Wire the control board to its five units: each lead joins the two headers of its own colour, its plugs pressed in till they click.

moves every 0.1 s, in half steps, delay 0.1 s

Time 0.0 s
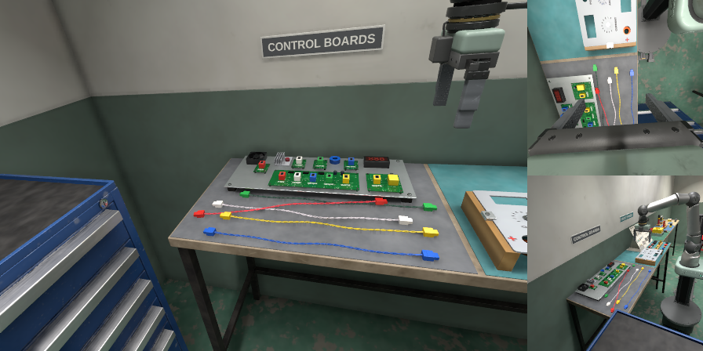C530 R579540366500600500474500403110e608468281

hold
B505500500
B518500500
B533500500
B542500500
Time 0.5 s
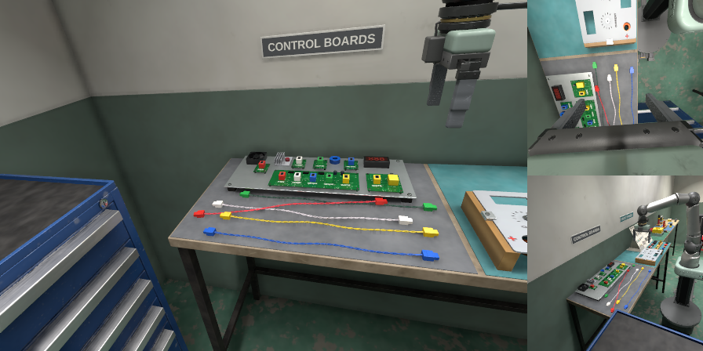C530 R572540368500600500474500403110e601468283

B540500500
B528500500
B512500500
hold
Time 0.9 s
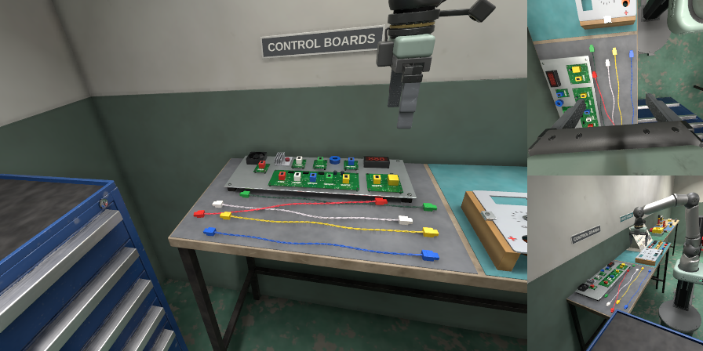C530 R559540371500600500474500403110e589468286

hold
hold
hold
hold
R490516501
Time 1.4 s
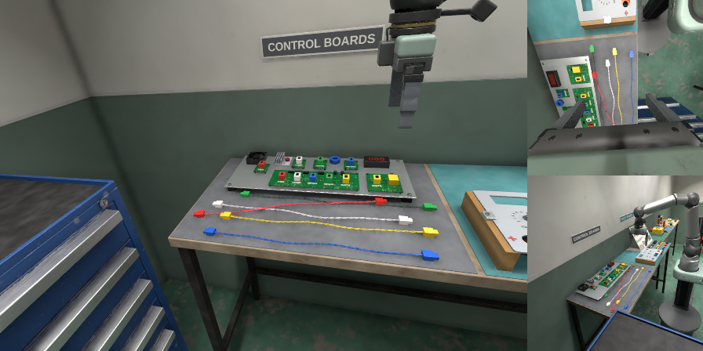C530 R560540371500600500474500403110e589468286

R475532506
R451542512500498504500
R429546515499498510500
R414546517501496516500
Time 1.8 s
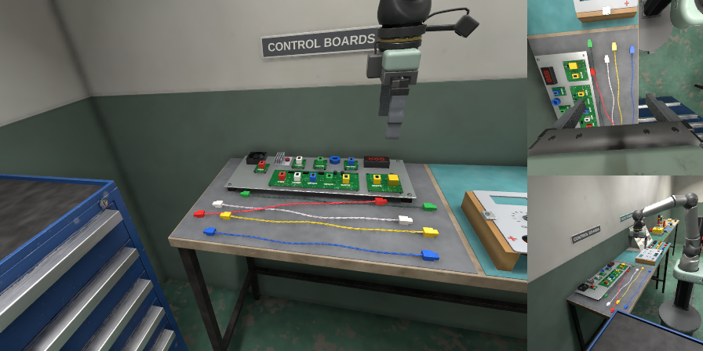C530 R554546372499600500475500403110e586469289

R406544521502494520460
R402542522502492526460
R400540524502492530460
R402536524502492530460
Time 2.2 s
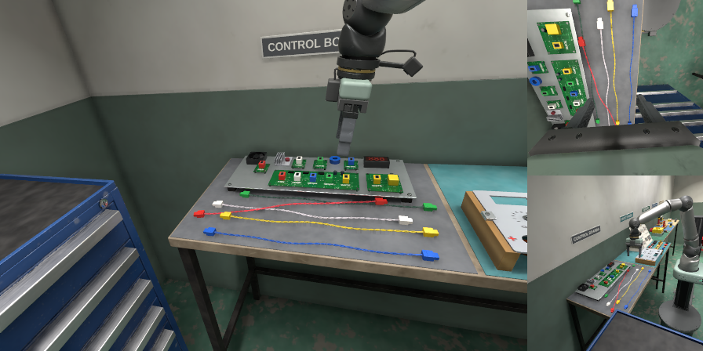C530 R531557378481598500480496402056e578473301

R400536522504492530476
R400536522504492530500
R400536524504492530500
R402536524506492531500
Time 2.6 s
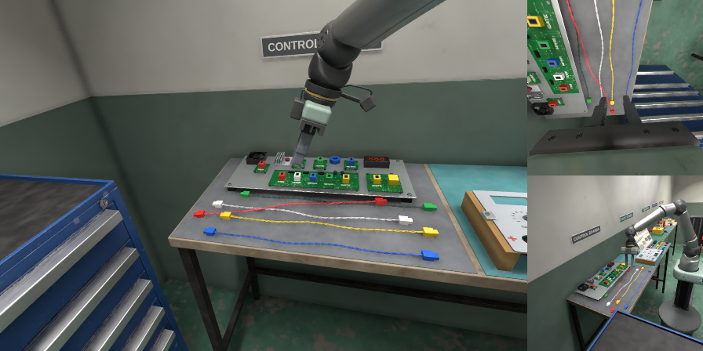C530 R509565383460592500488494401028e572479311

R402536524508492531500
R404536525508494531500
R404540525506494531500
R404540523506494529500
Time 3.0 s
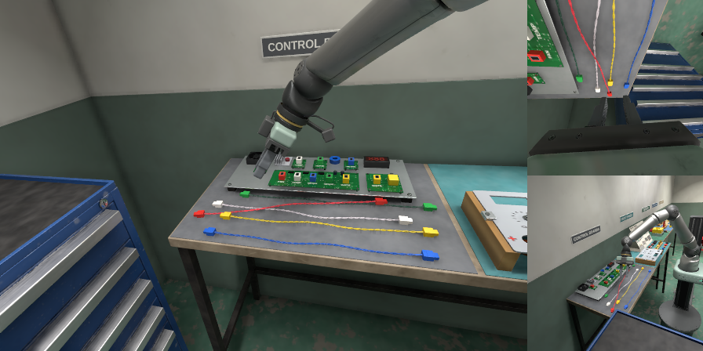C530 R490573388443582501493497400028e569485320

R406542525508494527500
R408544525508496525500
R412548523504496520500
R422550518503498512500
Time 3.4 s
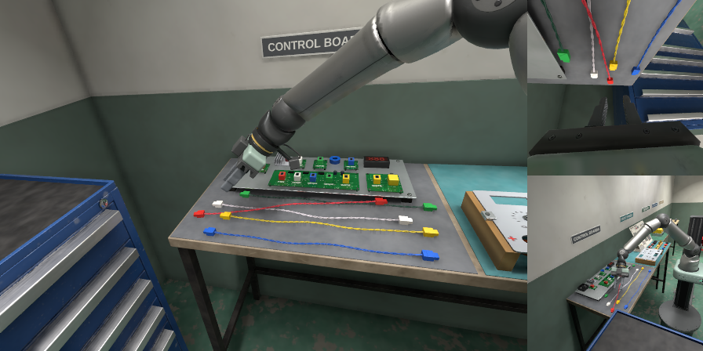C530 R469582393428569502498500400028e564499333

R437552515504500506500
R461546509
R482536505
R494518502
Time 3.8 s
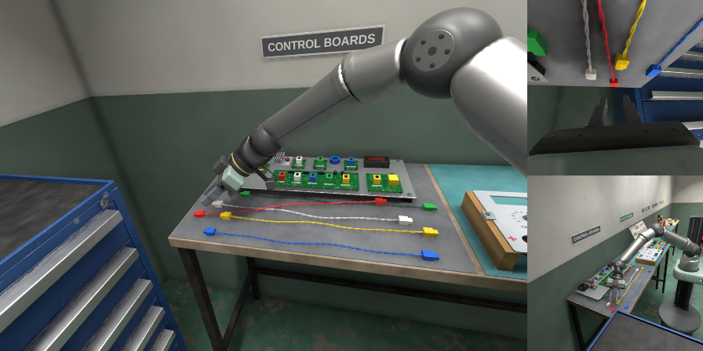C530 R455595396424565502499502400028e556513341

hold
R502500500
hold
R500502500500500500496
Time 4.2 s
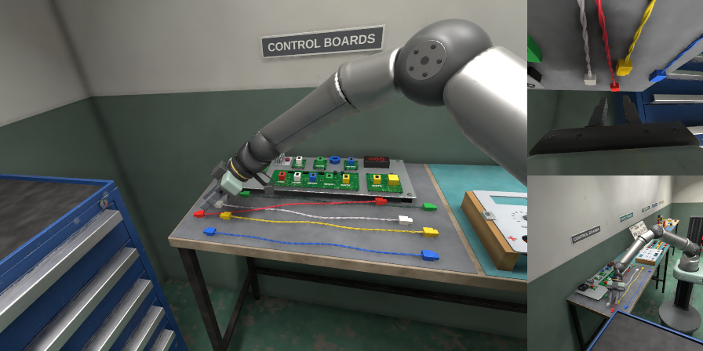C530 R454596396424565502499502400028e556514341

R494508500498498496500
R490516501497498490500
R486524499497500488500
R486524499499500492500
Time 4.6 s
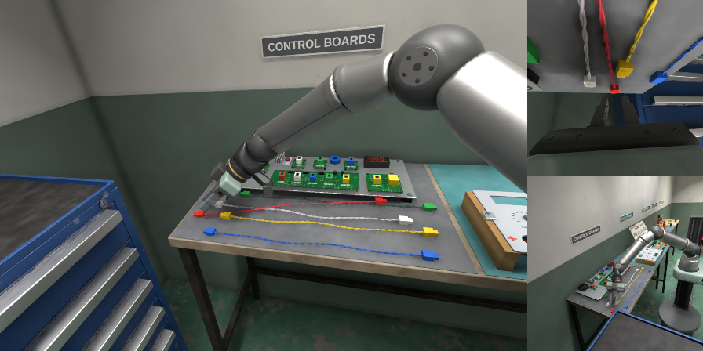C530 R453599396427568500500501400024e551516340

R488520501
R492516501
R494508500
R496504500
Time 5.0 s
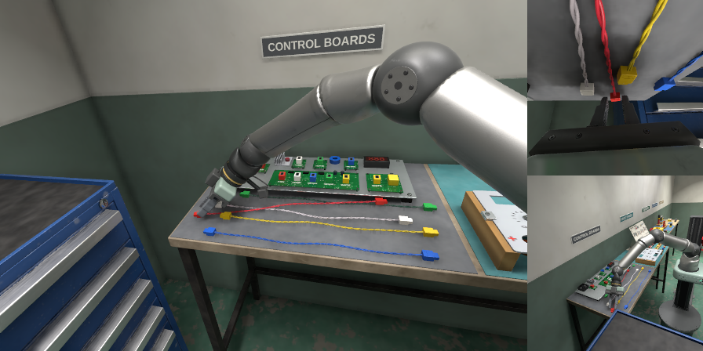C530 R451603396429570500500500400024e549519340

R498502500
hold
R500500500500500500476
hold
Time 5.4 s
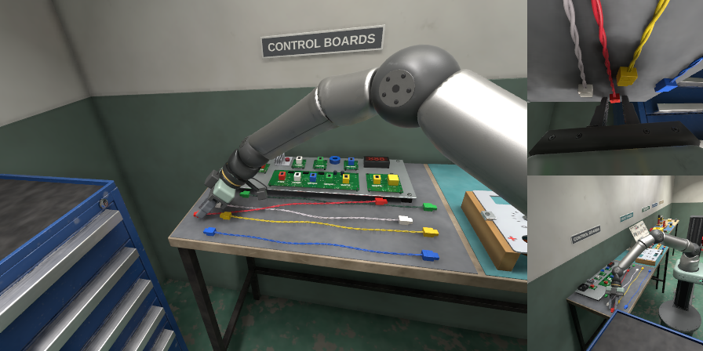C530 R450603396429570500500500400024e549520340

hold
hold
R502498500
R502486500
R504472500
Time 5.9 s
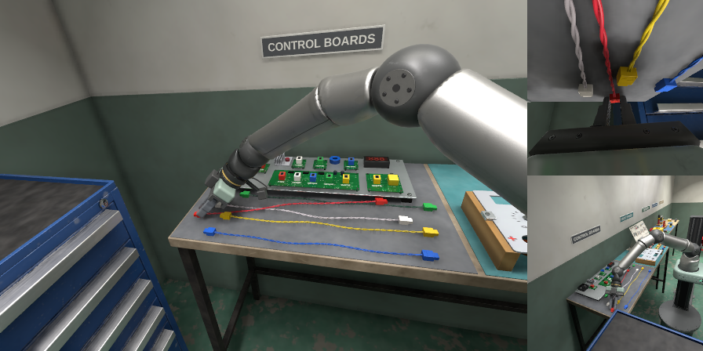C530 R450602396429570500500500400017e549519340

R506462498
R506458498
R504472500
hold
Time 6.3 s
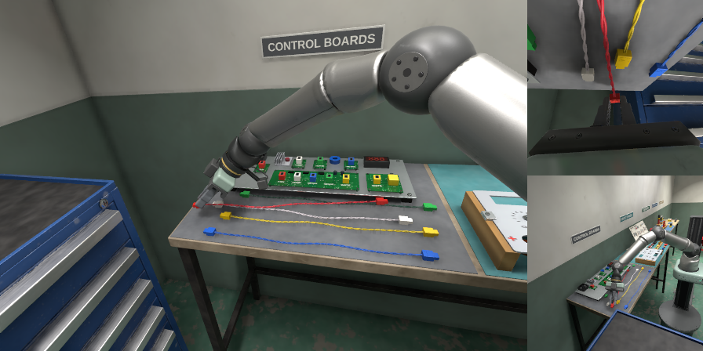C530 R451594396429570500500500400017e550514338

hold
hold
hold
hold
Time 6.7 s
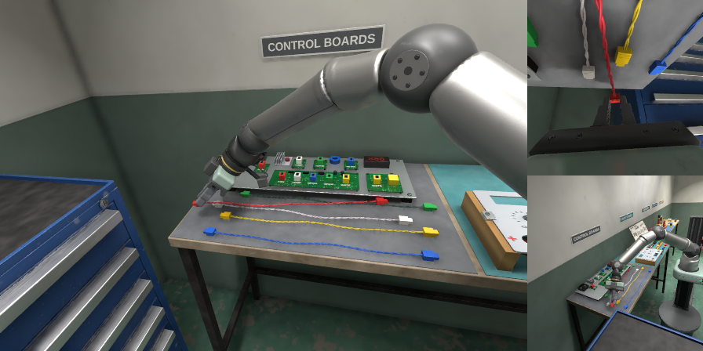C530 R451594396429570500500500400017e550514338

R495480490
R488454479
R480428468
R475412460
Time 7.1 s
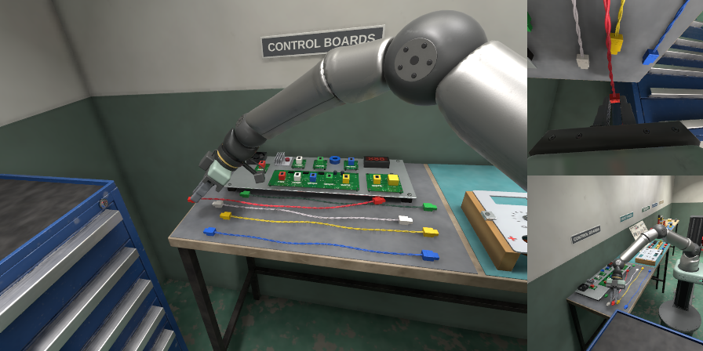C530 R449585392429570500500500400017e550509333

R470398454496502500500
R470392454492506499500
R473394456482518499500
R479396462472532500500
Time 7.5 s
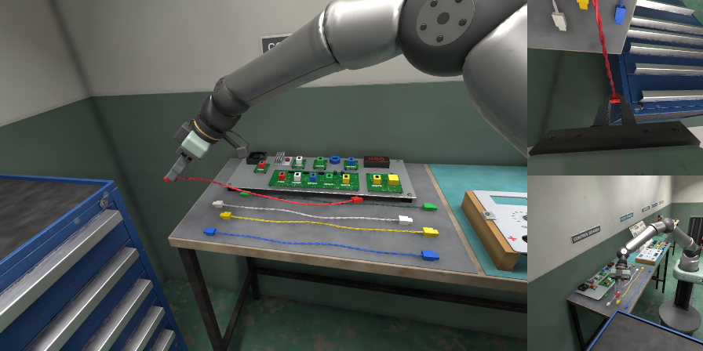C530 R443565383429570500496495400017e549501325

R486404475464542499500
R497412490456548499500
R513430513452552500500
R529448536452554502500
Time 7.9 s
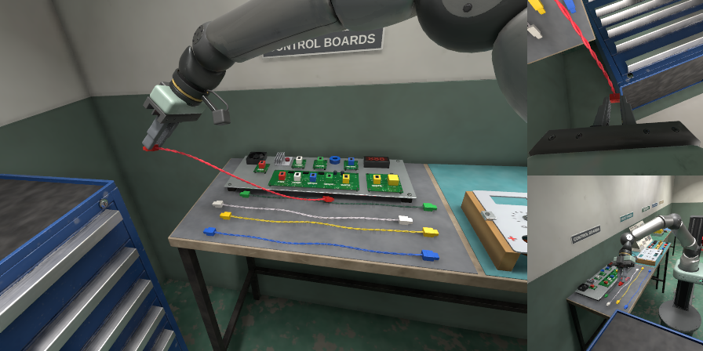C530 R441544379430571502464467413017e547494315

R540468553454556502500
R543486562454556500500
R545498564454554502500
R545506564454554504500
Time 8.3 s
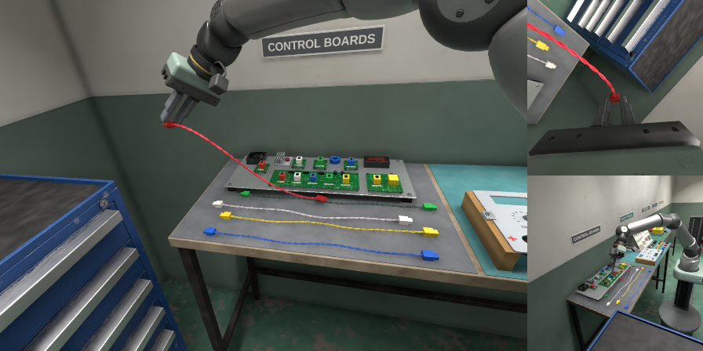C530 R452538393431572507433439458017e549495318

R547512564454556504500
R545518564454556504500
R546518560453554506500
R546524560453554508500
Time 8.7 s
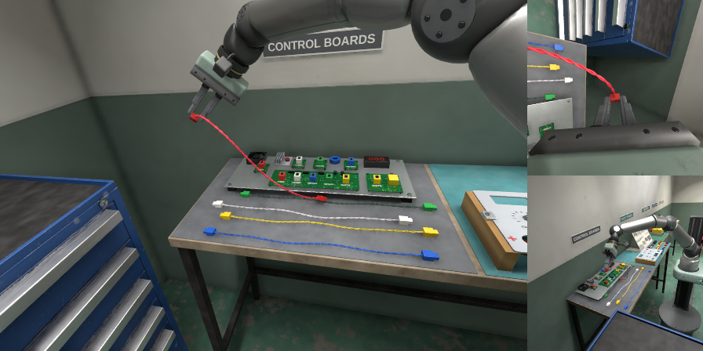C530 R462541407431572510429431513017e550499324

R544530558453554508500
R540536553453554508500
R538542551455554509500
R538548549455554509500
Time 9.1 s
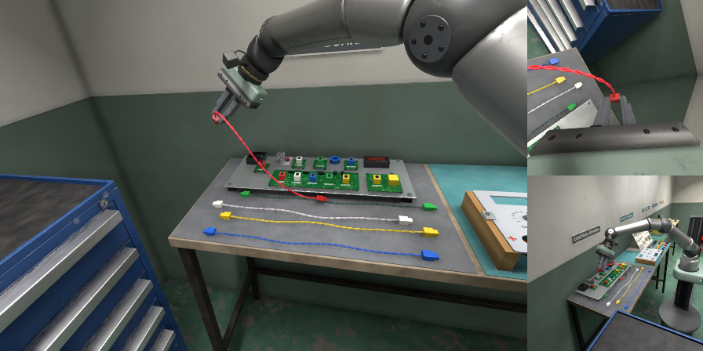C530 R470548418431572513447438558017e552502329

R538550547453554510500
R538552547453554512500e500530526
R538552549453554510500e500534528
R538554549455552511500e505536533
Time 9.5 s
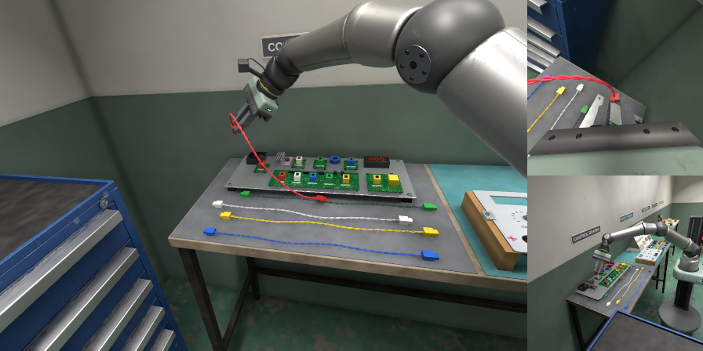C530 R480561430432571516489468594017e553510336

R542560553459548511500
R546570558461544511500
R544576556471532508500
R538578547484520505500
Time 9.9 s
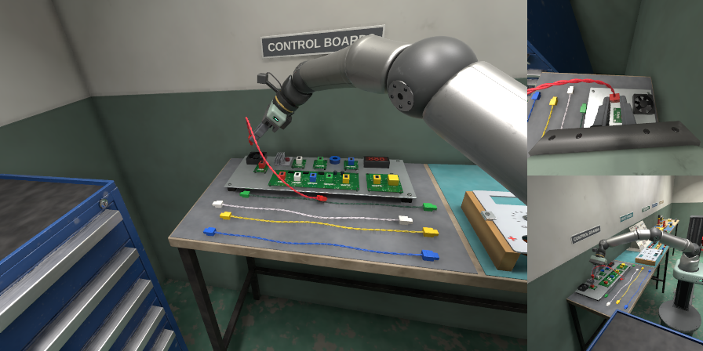C530 R489574440432571518519494598017e555518343

R522564530494510502500
R509546513
R502524500500500500500
hold
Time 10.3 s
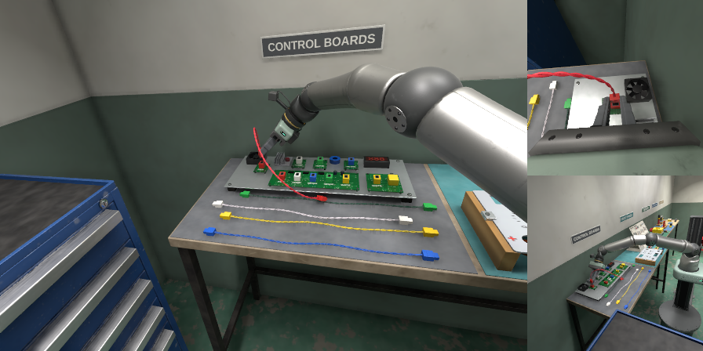C530 R493587446432571519526499597017e557528349

hold
R498498500
hold
hold
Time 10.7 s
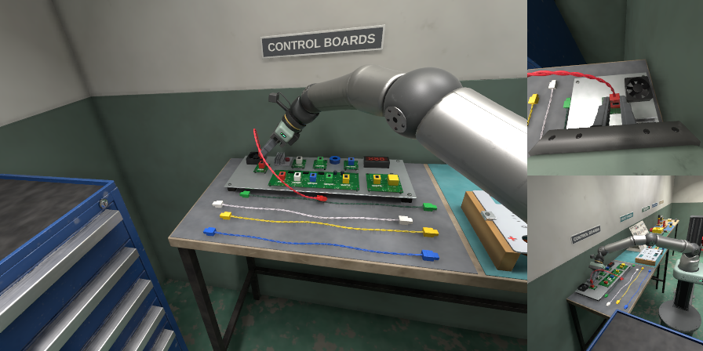C530 R493587446432571519526499597017e557528349

R500506500
R500514502498500500500
R500516502
R500514500
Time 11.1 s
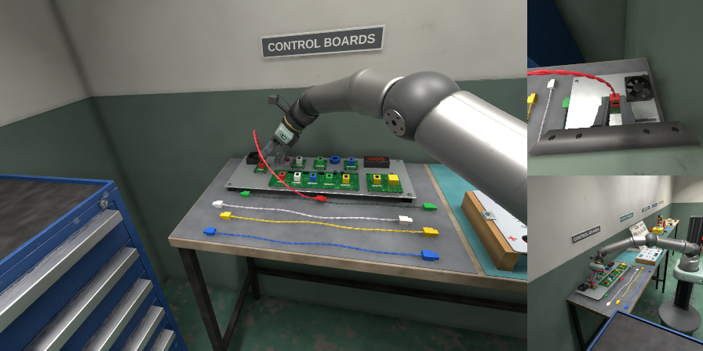C530 R493589446432571518526500597017e557530350

R500512498
R500514500
R500516500
R498522500498500500500
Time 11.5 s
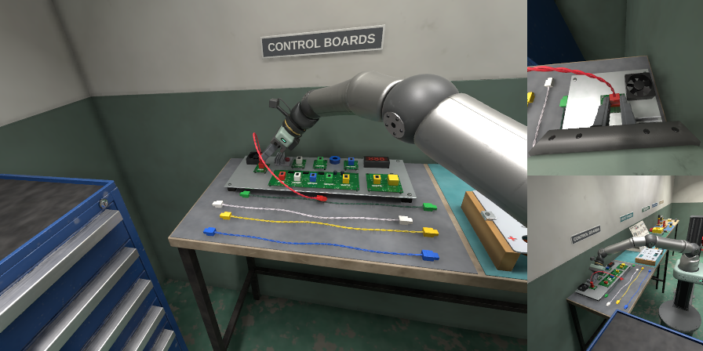C530 R493591446432571518526500597017e557531350

R496528502498500500500
R494532502
R494530504
R494526502
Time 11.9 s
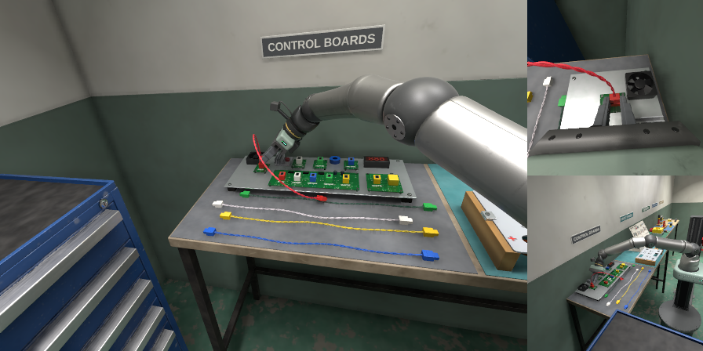C530 R493593446431570518525501597017e558532351

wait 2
R494524502
R496516502
R498506502
R500502500
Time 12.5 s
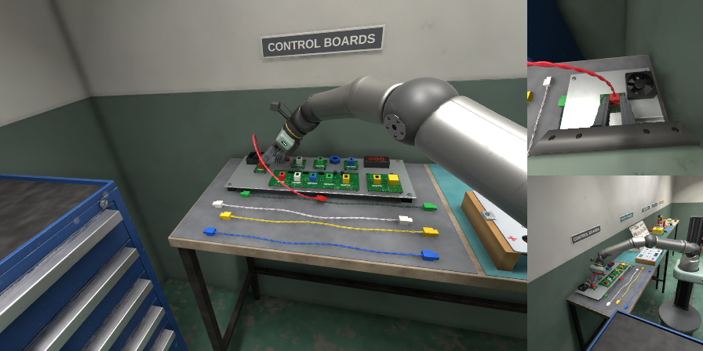C530 R493593446431570518525500597017e558532351

R500500500498500498512
hold
hold
hold
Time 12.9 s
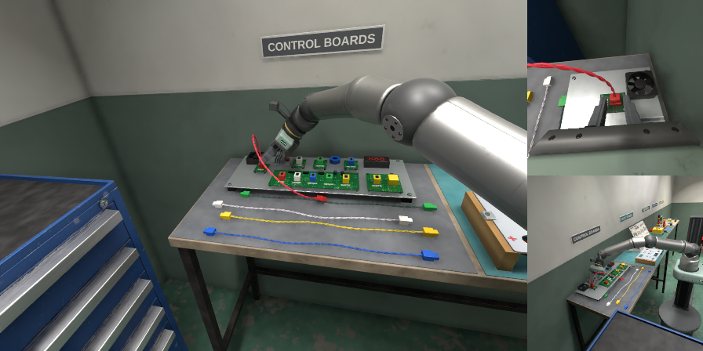C530 R493593446432571517525501597029e557532351

R502496500
R512484497
R527468492502500498500
R542456479504496494500
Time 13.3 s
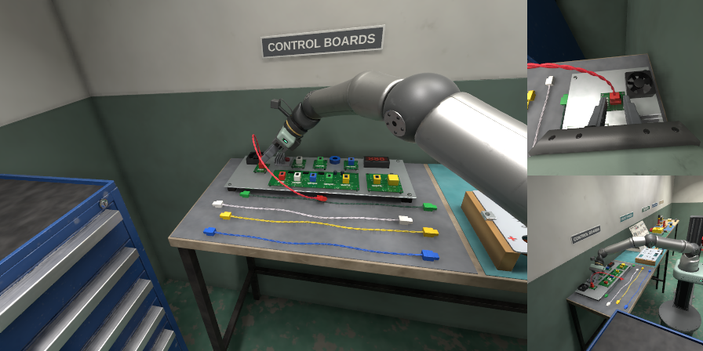C530 R495590445432571517525501597029e558530350

R549452466507490487500
R550460454512482473500
R544474447515474459497
R538484447516470455500e466456449
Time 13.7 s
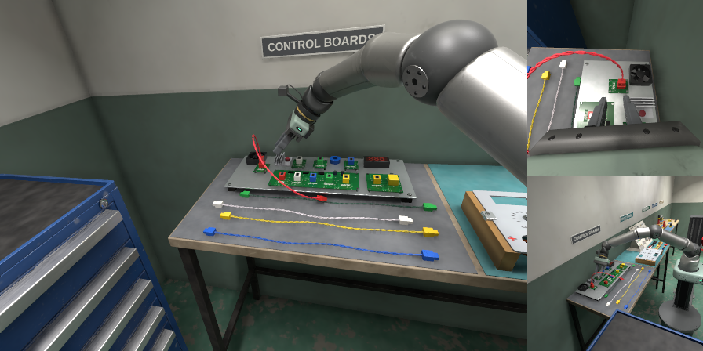C530 R507580435445582516511488599026e558511340

R536490449514466453500
R534492446512464453500
R534496446508464454500
R534500444506462454500
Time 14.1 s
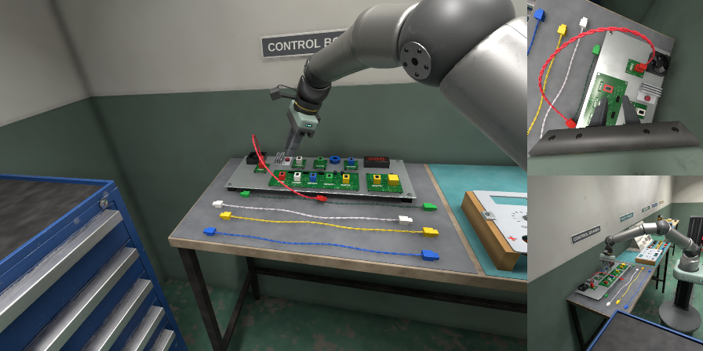C530 R515578424471595513480481596026e551504330

R534502444504462454500
R532506444499462456500
R532512446495460456500
R534520446493460455500
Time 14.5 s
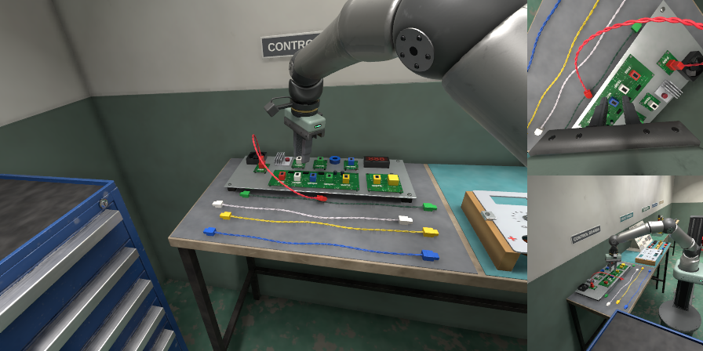C530 R522580411501600509448493585026e545501321

R534526444493464459500
R530540452492472469500
R525550462494482479500
R516548479
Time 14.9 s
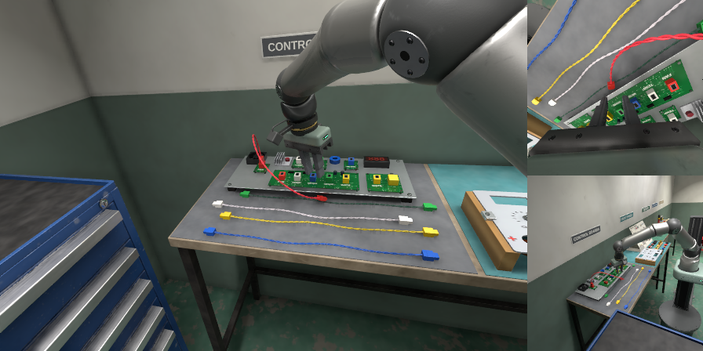C530 R528587402521598507432510572026e540500316

R506538494
R502522500
hold
hold
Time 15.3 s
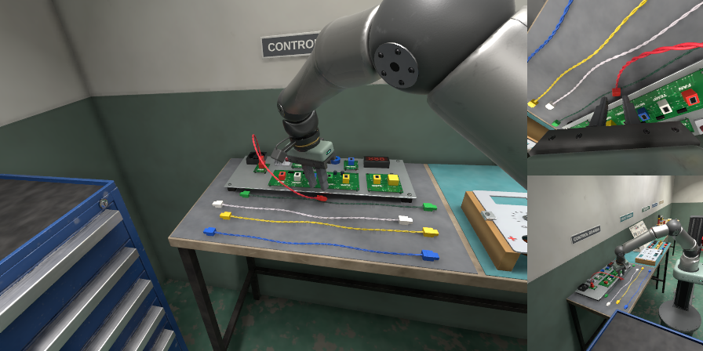C530 R530593400523597506431512571026e538502316

R500500500
R500502500
R502512500500500498500
R504522500502500496500
R504530500
R504532500
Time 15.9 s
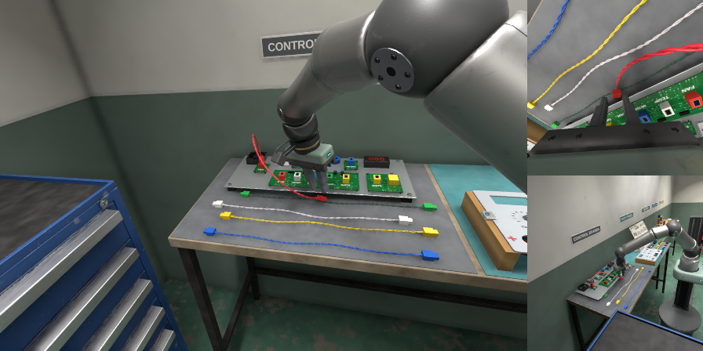C530 R530596400525597507431513571026e537503316

R504530500
R502522500
R502512500
R502506500
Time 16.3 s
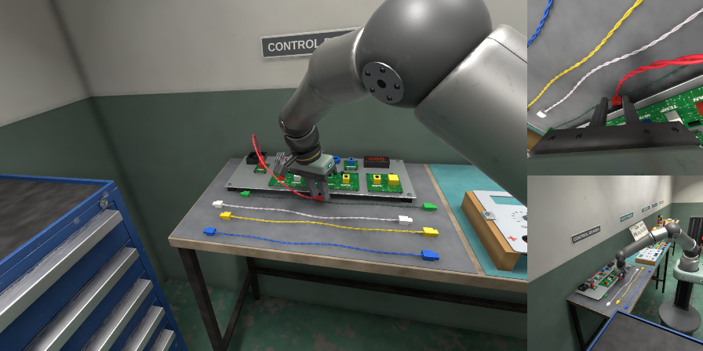C530 R531602400525597507431512571026e536506317

hold
hold
R500500500500500500474
hold
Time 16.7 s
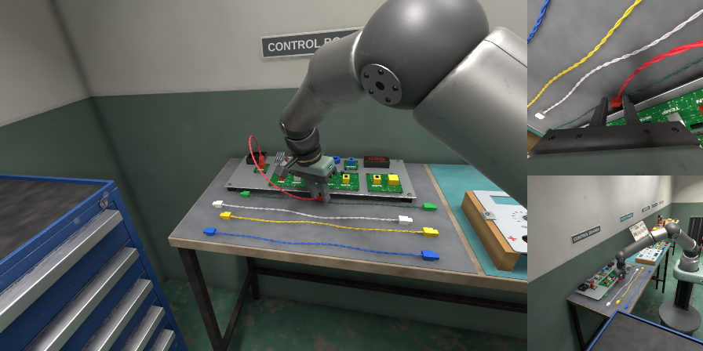C530 R531603400525597507431512571026e536506317

hold
hold
R498498500
R498486500
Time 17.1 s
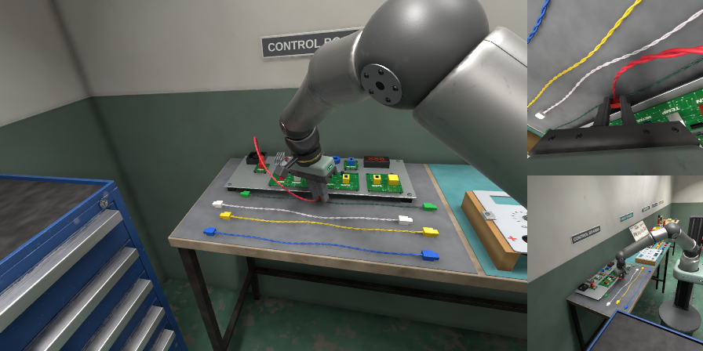C530 R531603400525597507431512571017e536506317

R498472498
R496460496
R496456498
R498472498
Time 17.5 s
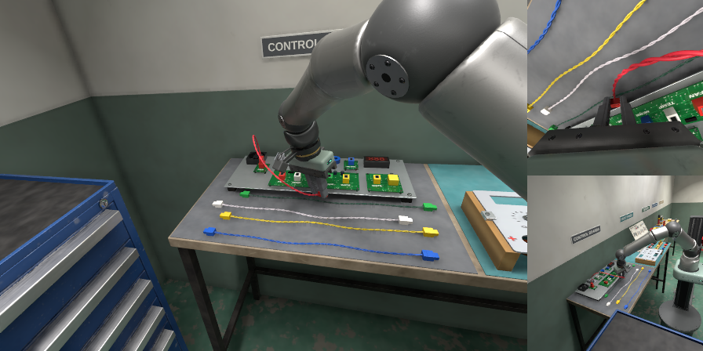C530 R531598400525597507431512571017e537503316

R498492500
hold
hold
R498482504500502500500
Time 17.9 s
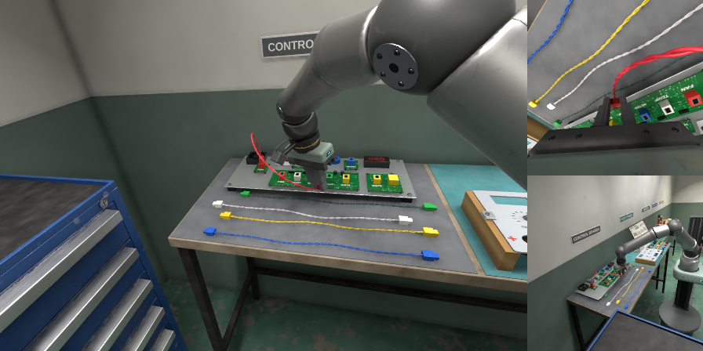C530 R530594399525597507431512571017e538502315

R493460508502504504500
R483452517505516518500
R474456526507528533500
R474464530507534541500
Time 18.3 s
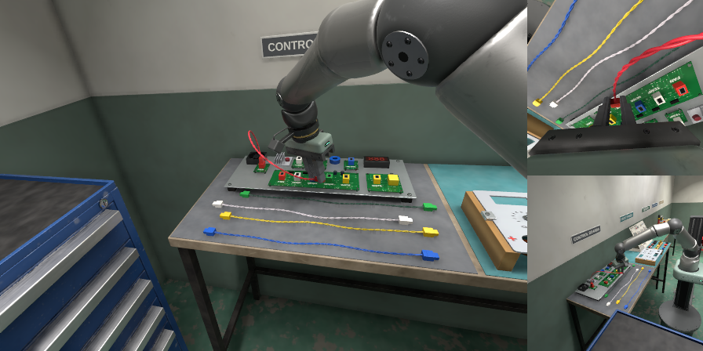C530 R528587401519598508435507575017e540500315

R472468530505538544500
R472474530502540546500
R470480530500540548500
R470482530496538548500
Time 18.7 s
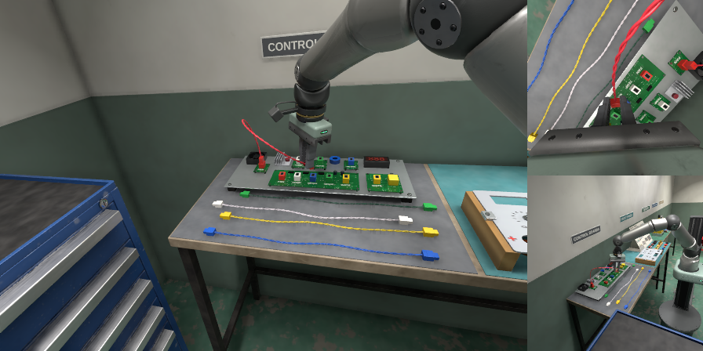C530 R521579409485598511465484592017e550495319

R469484532494538548500
R467490534490538547500
R467494534488534549500
R469500536486532549500
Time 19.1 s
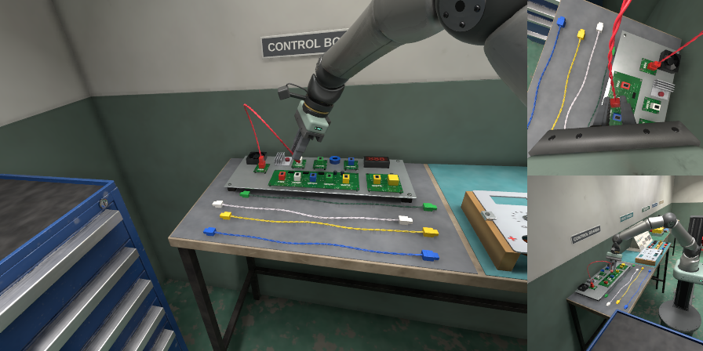C530 R515576415458590514496482598017e556494323

R469508534484530547500
R471526534487524539500
R476540528490516529500
R487544515493508515500
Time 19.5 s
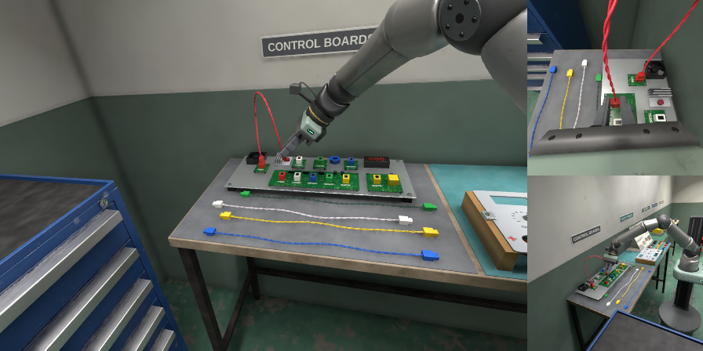C530 R508579424432571518523498597017e562501334

R496538506
R498522500
hold
hold
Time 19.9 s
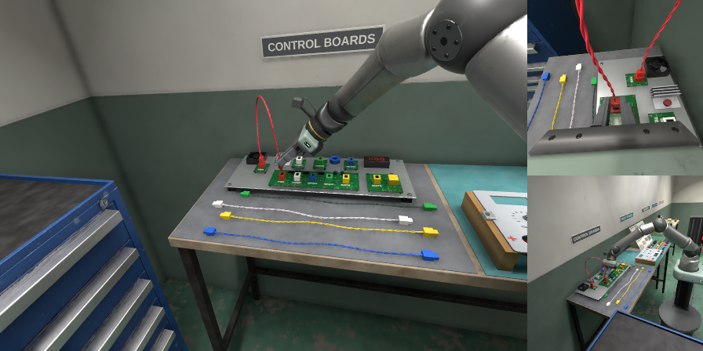C530 R506586425429568518526501597017e562503336

hold
hold
hold
R502508500502500502500
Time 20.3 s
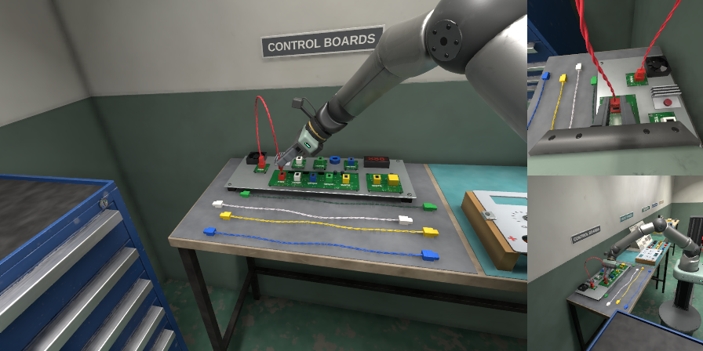C530 R506586425429568518525501597017e562503336

R502516498
R500516498
R500512500
R500514500
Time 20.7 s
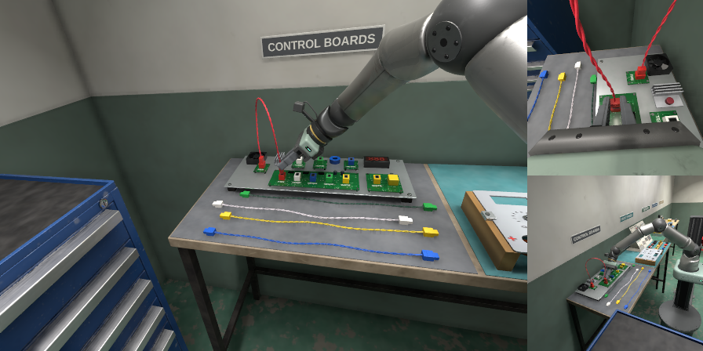C530 R506589425428567519525500597017e562504337

R500516500
R498524500
R498532502
R496538502
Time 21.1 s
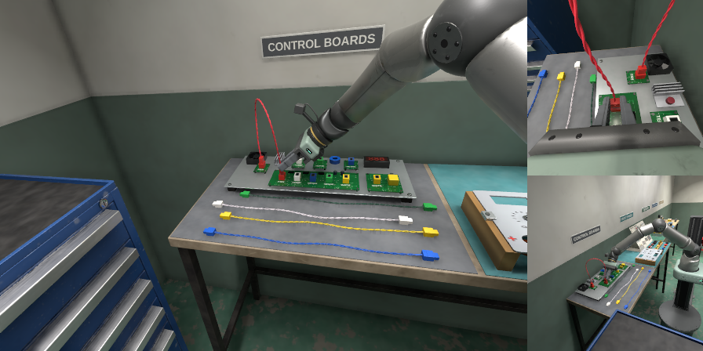C530 R506590425428566519525500597017e562505338

R494534502
R494536502
hold
hold
